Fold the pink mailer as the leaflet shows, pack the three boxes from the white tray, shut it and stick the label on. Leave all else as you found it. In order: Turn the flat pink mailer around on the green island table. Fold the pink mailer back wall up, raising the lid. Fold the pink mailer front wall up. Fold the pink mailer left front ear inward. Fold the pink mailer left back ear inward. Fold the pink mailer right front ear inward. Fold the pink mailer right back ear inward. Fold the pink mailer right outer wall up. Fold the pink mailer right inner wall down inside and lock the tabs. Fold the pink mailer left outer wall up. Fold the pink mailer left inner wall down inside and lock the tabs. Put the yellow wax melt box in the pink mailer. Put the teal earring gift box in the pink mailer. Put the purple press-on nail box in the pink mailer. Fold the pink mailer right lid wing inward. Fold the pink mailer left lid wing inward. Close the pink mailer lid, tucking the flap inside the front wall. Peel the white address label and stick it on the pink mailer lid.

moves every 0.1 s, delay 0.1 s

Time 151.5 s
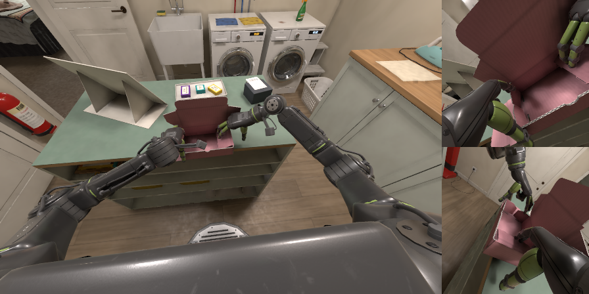C555 R513626351483598503401483501093t515492624i523601625m506600626r490540566l479539559e588597295 L460624337497598521516521404096t517516621i524394624m506389623r490460566l478461560e398601270 E494555

R499500504498493500500m500501500
R499500501499496500500
hold
R500500500m501500499
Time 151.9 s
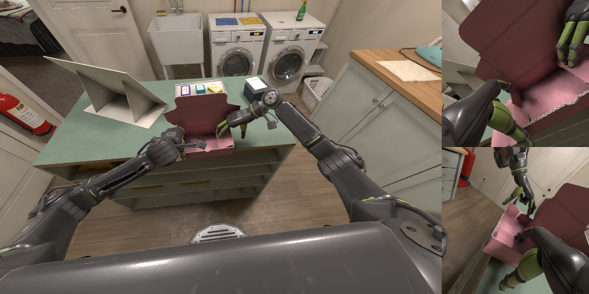C555 R513626352482598500402482494094t515492624i523601625m506602625r490540566l479539559e586596297 L460624337497598521516521404096t517516621i524394624m506389623r490460566l478461560e399601270 E494555

R500500500
hold
Rm501499500
Rt502510500i498492501m498485501
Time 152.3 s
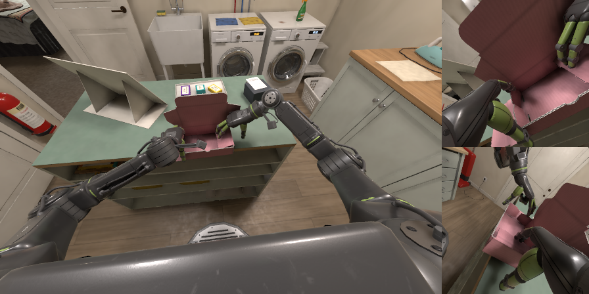C555 R513626352482598500402482494094t515493624i523601625m507601625r490540566l479539559e586596297 L460624337497598521516521404096t517516621i524394624m506389623r490460566l478461560e399601270 E494555

Rt503521502i498491501m497486501
Rt504535502m496491503
Rt504536498m497484499
Rt504536493m500486499
